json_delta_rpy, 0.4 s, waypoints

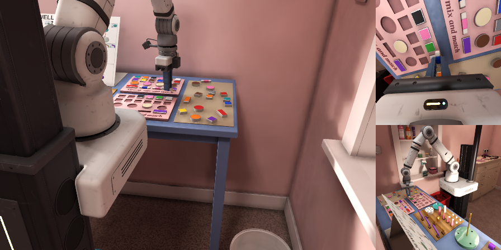R 532 -75 839, 0 0 -100, 99 -15 0, 11. Base. Camera -483 -346 1229, 87 16 -47, 20 -98 2

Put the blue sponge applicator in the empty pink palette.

{"arm": {"position": {"x": -106.7, "y": 76.4, "z": -0.3}, "rotation": {"roll": 0.2, "pitch": 0.3, "yaw": 7.2}, "grip": 0.08}}
